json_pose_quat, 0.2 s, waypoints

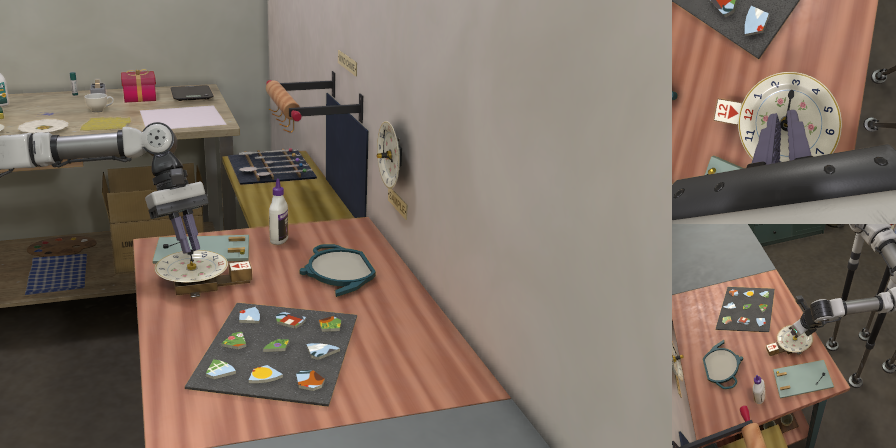R 632 225 89, 18 -46 -87, -93 -37 0, 10. Base. Camera 549 -1207 744, 24 89 -39, 97 -26 1
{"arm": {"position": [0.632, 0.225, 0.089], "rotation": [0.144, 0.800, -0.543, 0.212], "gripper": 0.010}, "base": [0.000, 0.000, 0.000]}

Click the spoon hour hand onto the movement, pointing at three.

{"arm": {"position": [0.631, 0.225, 0.082], "rotation": [0.143, 0.799, -0.543, 0.213], "gripper": 0.007}}
